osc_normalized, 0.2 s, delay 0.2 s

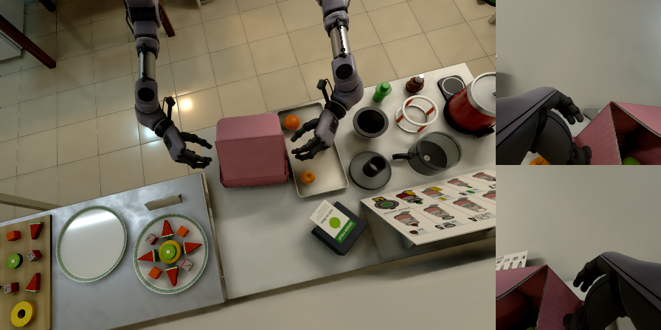R 446 -136 153, 21 82 -54, 93 0 36, 44, tips 15 18 125, 23 76 125, 5 77 125, -11 40 64, -27 37 58. L 451 135 155, 20 -82 -53, -93 1 -36, 42, tips 14 -22 123, 23 -75 124, 5 -83 125, -11 -40 62, -27 -37 56. Base. Camera 750 48 938, -31 -7 -95, 7 99 -10

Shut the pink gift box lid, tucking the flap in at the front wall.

[0.221, 0.063, -0.035, -0.002, 0.230, 0.003, 0.06, 0.000, 0.000, 0.000, 0.000, 0.000, 0.000, 0.000, 0.000, 0.000, 0.000, 0.000, 0.000, 0.000, 0.000, 0.000, -0.043, -0.035, 0.100, 0.000, 0.000, 0.000, -0.19, -0.005, 0.008, 0.005, -0.001, -0.009, -0.001, 0.000, 0.015, 0.000, 0.000, 0.000, 0.000, 0.000, 0.000, 0.000, 0.000, 0.000, 0.000]
